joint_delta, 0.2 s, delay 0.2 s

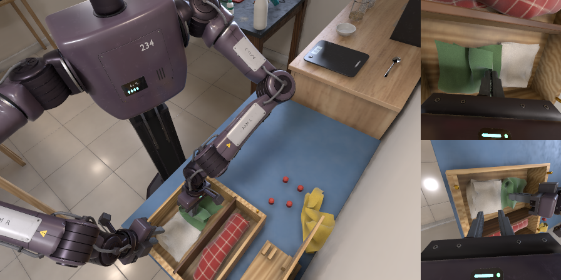R joints 94 61 -123 108 -47 18 -59, 394 -191 143, -14 46 -88, -24 84 48, 28. L joints 54 21 -91 98 -57 -33 -12, 358 -61 56, 9 -30 -95, 27 -91 32, 2. Torso joints 815. Base. Camera 705 -108 901, -54 25 -80, 54 83 -10

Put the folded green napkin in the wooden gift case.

R518514499500475501487503 L525390505398361508586499 B500500500
